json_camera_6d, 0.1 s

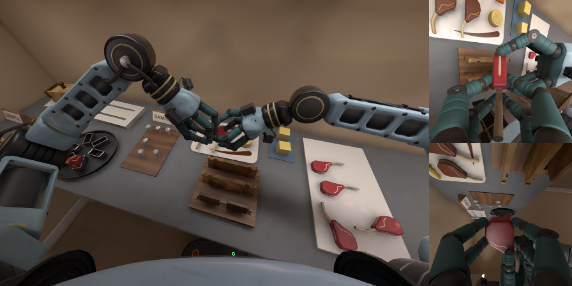R 16 -28 418, -81 24 54, -15 79 -59, 36, tips 19 -28 130, 19 25 131, -19 30 131, -19 -27 131. L -16 -23 379, 57 58 59, 81 -24 -54, 17, tips 19 15 130, 19 -18 131, -19 -7 130, -19 4 131. Base. Head 0 52. Camera 530, 0 -62 -79
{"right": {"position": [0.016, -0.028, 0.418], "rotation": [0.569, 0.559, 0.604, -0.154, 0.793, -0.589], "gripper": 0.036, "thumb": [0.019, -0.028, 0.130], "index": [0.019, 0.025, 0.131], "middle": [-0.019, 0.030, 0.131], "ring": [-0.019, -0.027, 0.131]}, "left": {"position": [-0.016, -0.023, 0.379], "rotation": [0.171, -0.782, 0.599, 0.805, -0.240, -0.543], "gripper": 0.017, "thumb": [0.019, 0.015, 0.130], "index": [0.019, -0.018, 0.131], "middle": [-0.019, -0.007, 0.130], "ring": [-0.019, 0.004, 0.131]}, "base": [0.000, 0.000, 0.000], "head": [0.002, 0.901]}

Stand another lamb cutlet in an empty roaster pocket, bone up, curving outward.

{"right": {"position": [0.015, -0.028, 0.417], "rotation": [0.571, 0.557, 0.603, -0.154, 0.794, -0.588], "gripper": 0.022, "thumb": [0.019, -0.021, 0.129], "index": [0.019, 0.013, 0.127], "middle": [-0.019, 0.017, 0.128], "ring": [-0.019, -0.014, 0.127]}, "left": {"position": [-0.018, -0.022, 0.378], "rotation": [0.170, -0.783, 0.599, 0.804, -0.241, -0.543], "gripper": 0.002, "thumb": [0.019, 0.005, 0.127], "index": [0.019, -0.004, 0.125], "middle": [-0.019, 0.007, 0.123], "ring": [-0.019, -0.011, 0.123]}, "base": [-0.003, 0.031, -0.072], "head": [0.005, 0.902]}
